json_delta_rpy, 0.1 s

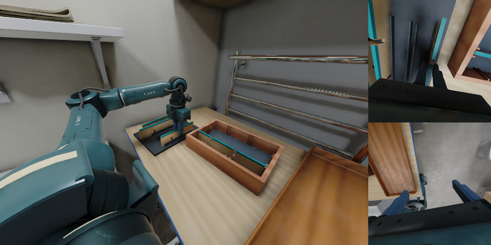R 349 -331 324, 0 0 -100, 0 -100 0, 110. L 394 444 51, 0 0 -100, 1 -100 0, 16. Base. Head 48 29. Camera 90 67 363, 59 65 -48, 74 -67 0

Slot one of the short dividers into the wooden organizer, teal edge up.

{"left": {"grip": 0.00}}
